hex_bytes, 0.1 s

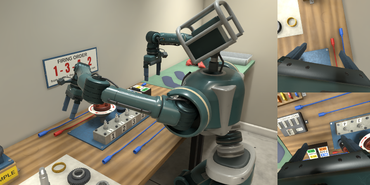R 73 410 1217, 0 100 0, -58 0 -81, 110. L -331 499 959, -33 89 -31, -54 9 84, 109. Base. Camera 1466, 0 39 92, 100 1 0

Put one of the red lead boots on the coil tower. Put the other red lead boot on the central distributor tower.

7668368558047F48AE58F80A81E82280E8197D958E800800800
